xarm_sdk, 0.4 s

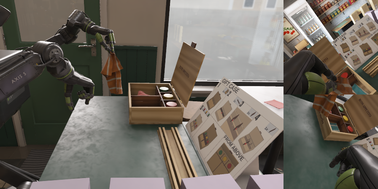R 416 -208 1021, -1 0 -100, 65 76 0, 32, tips 15 14 124, 15 79 125, 6 43 74, -10 40 66, -22 39 60. L 507 124 1148, 38 -19 -90, -88 23 -42, 0, tips 13 -42 124, 18 -55 127, 6 -45 63, -10 -43 56, -22 -42 51. Base. Camera 573 -899 1347, 8 92 -38, 100 -7 4
right.set_servo_cartesian([416.1, -208.1, 1021.0, -179.8, -0.4, 139.5])
right.set_gripper_position(281)
right.move_thumb(14.7, 14.4, 124.2)
right.move_index(15.2, 79.0, 125.1)
right.move_middle(6.5, 43.3, 74.1)
right.move_ring(-9.7, 39.9, 66.1)
right.move_little(-21.5, 38.9, 59.7)
left.set_servo_cartesian([506.6, 123.6, 1148.3, -155.2, -4.7, -106.8])
left.set_gripper_position(0)
left.move_thumb(13.2, -42.1, 124.2)
left.move_index(18.3, -55.4, 126.8)
left.move_middle(6.4, -44.7, 62.7)
left.move_ring(-10.0, -42.9, 55.9)
left.move_little(-21.8, -41.6, 51.1)
base.move(0.0, 0.0, 0.0)

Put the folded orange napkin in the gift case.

right.set_servo_cartesian([420.9, -200.7, 1018.9, -180.8, -2.5, 137.8])
right.set_gripper_position(205)
right.move_thumb(14.7, 20.4, 124.2)
right.move_index(15.2, 73.5, 125.1)
right.move_middle(5.7, 43.5, 73.4)
right.move_ring(-9.8, 40.0, 65.3)
right.move_little(-21.3, 38.9, 59.5)
left.move_thumb(16.6, -59.9, 117.0)
left.move_index(19.8, -32.1, 116.8)
left.move_middle(6.4, -43.9, 63.3)
left.move_ring(-10.0, -42.5, 55.9)
left.move_little(-21.4, -41.5, 51.3)
base.move(0.2, 0.0, 0.0)
